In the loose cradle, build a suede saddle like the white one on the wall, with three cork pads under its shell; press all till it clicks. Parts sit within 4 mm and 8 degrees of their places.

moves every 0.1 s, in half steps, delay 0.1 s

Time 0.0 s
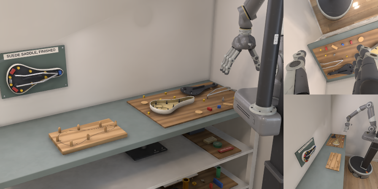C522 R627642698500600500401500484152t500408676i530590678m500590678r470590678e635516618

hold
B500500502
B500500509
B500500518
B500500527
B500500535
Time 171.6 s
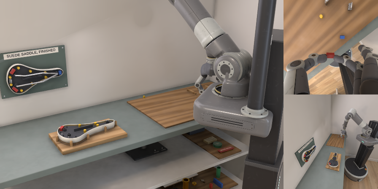C522 R582677689500600501599500484018t500477658i530594676m500518660r470595676e535538632

R393500441498444499500
R391500441499444502500
R394500440499444502500
R393500441497444501500
R391500441497444501500
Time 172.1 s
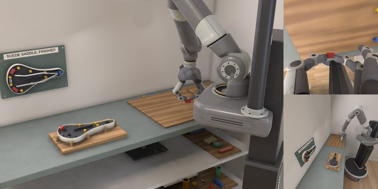C522 R552677672500600501592499538018t500477658i530594676m500518660r470595676e531530612

R390500442500444500500
R391500441499444502500
R391500441499442502500
R393500441499444502500
R393500441499444502500
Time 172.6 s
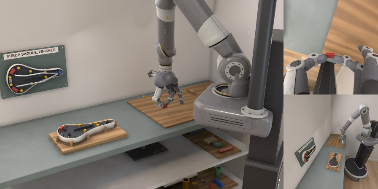C522 R522677656501600500558499581018t500477658i530594676m500518660r470595676e529528597

R393498441500444500500
R393500441500444500500
R393500441499444502500
R393500441497444501500
R393500441497444501500
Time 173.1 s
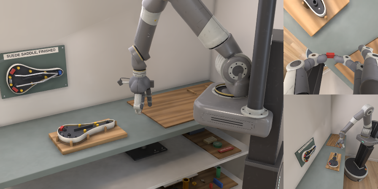C522 R491677640500600501507499600018t500477658i530594676m500518660r470595676e524531587

R391500441499442502500e475522473
R391500441499444502500
R394500440499444502500
R395500442499444502500
R392500443499444502500
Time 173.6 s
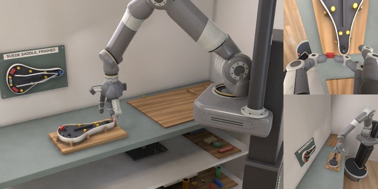C522 R461677623500600500454500589018t500477658i530594676m500518660r470595676e516538581

R391500441499444502500
R393500441499444502500
R395500442501444503500
R403502448501448503500
R417506455499456502500
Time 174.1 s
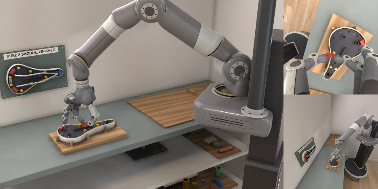C522 R431677607500600500414500552018t500477658i530594676m500518660r470595676e506551580

R442512469499470502500
R469518486499486502500
R489516495499494502500
R497510501
hold
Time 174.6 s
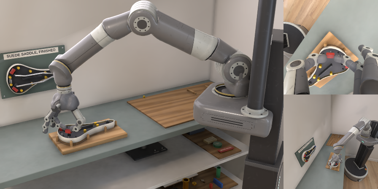C522 R420680602500600500406500533018t500477658i530594676m500518660r470595676e501559580

hold
hold
hold
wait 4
R501510498
R501522498
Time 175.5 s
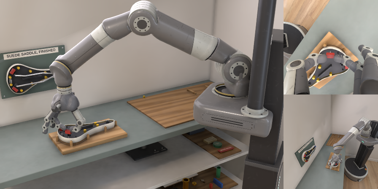C522 R420681602500600500406500534018t500477658i530594676m500518660r470595676e501559580

R500524500
R499520502
R500510500
hold
hold
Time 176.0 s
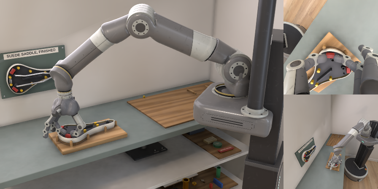C522 R420686602500600500406500534018t500477658i530594676m500518660r470595676e500561581

Rt500509495i500503499m500487493r500502499
R500502500t500517490i500507497m500475485r500506497
R500506500t500525483i500505498m500463472r500505498
R500510500t500526482i500501500m500462470r500501500
R500520500t500527481i500497501m500461470r500497501
R500530500i500496502r500496502
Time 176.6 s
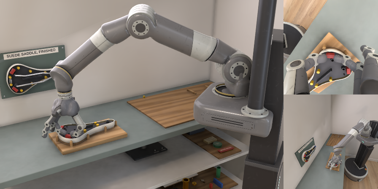C522 R420687601499600500406500534018t500477659i530598675m500518660r470598675e499562581

R501534503m500461471
R501538503t500527482m500460470r500498501
R501540503
hold
R503526503
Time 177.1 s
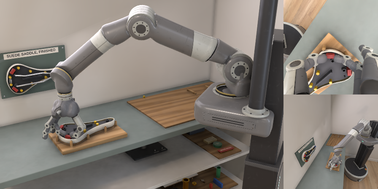C522 R420687601499600500406499534018t500477657i530595676m500519659r470595676e499563580

R503512503e498504495
R503500503
R503490503
R501488503
hold
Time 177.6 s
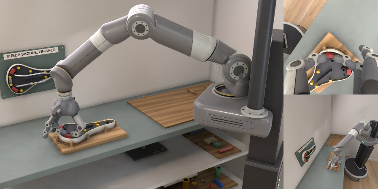C522 R420686602500600500406500534017t500477659i530595676m500518660r470595676e500562580

R500494500
hold
R500498500
hold
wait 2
R500502500t500516491m500478487
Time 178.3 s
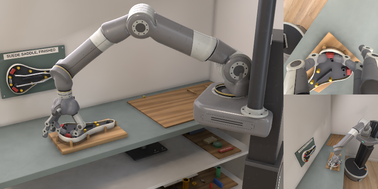C522 R420685601500600500406500534017t500477660i530595676m500517661r470595676e500561580

R500506500t500500499m500499500
Rt500498500m500501500
R502498501t500497500m500503499
R502486501t500495500m500504499
R502472501t500496500i500510495m500505500r500510495
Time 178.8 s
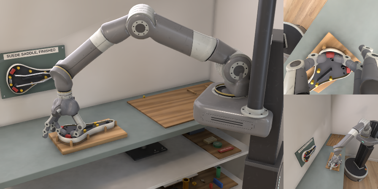C522 R420685602500600500406500534020t500475659i530595676m500519661r470595676e500561580

R500468500t500499499i500519489m500503500r500519489
R500474500t500501499i500519488r500520488
R500486500t500502499i500516489r500518488
R500494500i500511492r500511492
Ri500508494r500507494
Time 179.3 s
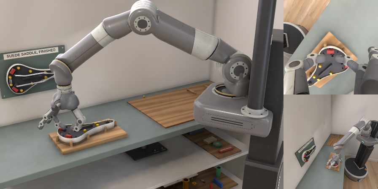C522 R420679602500600500406500534025t500474658i530620661m500523660r470622660e502558580

Rt500501500
Ri500502498r500505496
hold
Ri500501499r500503497
Ri500504497
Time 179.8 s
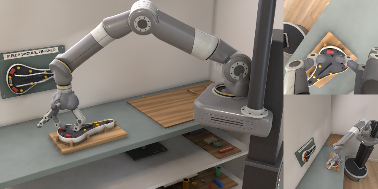C522 R420679602500600500406500534024t500475658i530622660m500523660r470625657e502558580

hold
Ri500502498
R501498503t500504500m500496500
R508490512500498500500t500505498i500497502m500491496r500498502
R518484528500496500500t500503500i500499500m500497500r500501500
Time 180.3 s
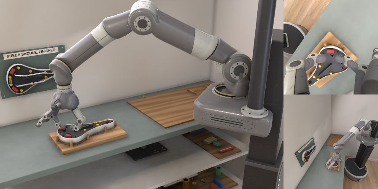C522 R421679602500600500406500533021t500477658i530625656m500521660r470624657e502558580

R534488555500492500500t500505497i500498502m500492496r500498502
R549496580500486500500t500511494i500496503m500484491r500495504
R558498598500484500500t500500499i500501500m500499500r500500499
R563498606500484500500t500497503m500508505r500505496
R567500608501482498500r500507494
